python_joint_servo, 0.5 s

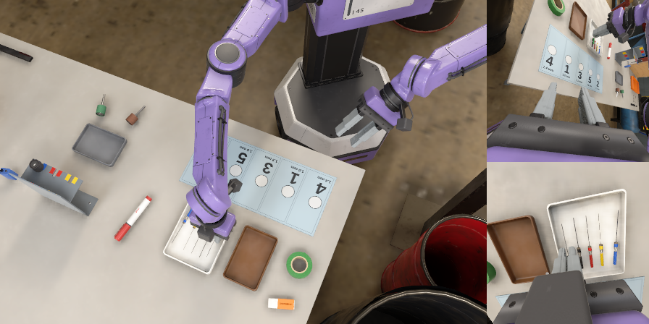R joints 100 48 76 37 -53 -102 56, 628 -557 38, 11 -8 -99, -59 -80 0, 6. L joints 110 12 79 93 96 39 46, 484 -195 128, 20 -74 -65, -48 -65 59, 41. Torso joints 585. Camera 914 -465 1152, -38 1 -92, 21 98 -7
right.servo_j([1.749, 0.836, 1.324, 0.639, -0.917, -1.772, 0.978])
right.gripper.move(0.006)
left.servo_j([1.926, 0.209, 1.381, 1.618, 1.672, 0.677, 0.797])
left.gripper.move(0.041)
torso.move(0.585)

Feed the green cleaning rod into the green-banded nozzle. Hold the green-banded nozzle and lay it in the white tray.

right.servo_j([1.716, 0.840, 1.309, 0.646, -0.924, -1.716, 0.956])
right.gripper.move(0.021)
